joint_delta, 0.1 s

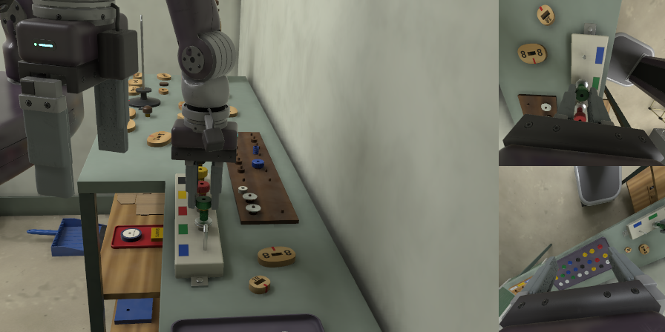R joints 5 -6 21 113 0 52 -5, 353 -216 264, 0 0 -100, 0 100 0, 94. L joints -18 18 36 104 0 22 120, 376 87 81, 0 0 -100, -98 -21 0, 25. Torso joints 682. Base. Camera 572 -601 442, -17 91 -39, 98 20 5

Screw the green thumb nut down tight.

L502501499499503500205495 B500500500
